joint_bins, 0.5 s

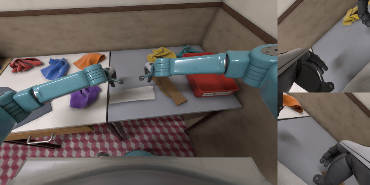R joints 89 24 -107 96 35 -57 86, 559 -54 72, 7 5 -100, 98 16 7, 33, tips 15 23 124, 21 71 125, 4 71 125. L joints 58 38 -71 110 21 -78 74, 526 142 72, 7 -4 -100, -100 -7 -7, 33, tips 15 -23 124, 21 -71 125, 4 -70 125. Torso joints 292. Base. Head 0 57. Camera 142 0 554, 54 0 -84, 0 -100 0

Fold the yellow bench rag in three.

128 128 128 130 127 126 129 88 128 128 128 128 128 128 128 128 128 128 129 128 130 128 127 129 87 128 128 128 128 128 128 128 128 128 128 198 105 120 128 128
